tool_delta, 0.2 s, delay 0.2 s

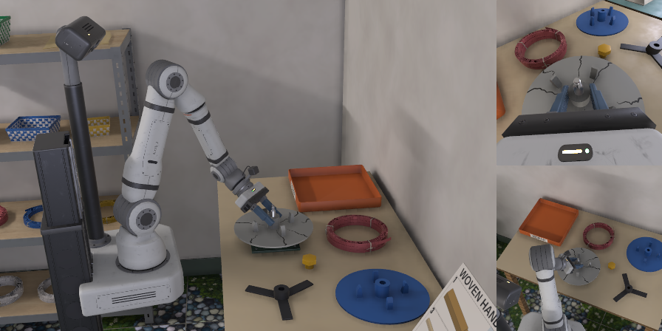R 45 923 1713, 68 60 -41, -52 0 -86, 39. Base. Camera 1002, -2 40 92, 100 4 0

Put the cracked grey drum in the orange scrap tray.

R540500469500500500490
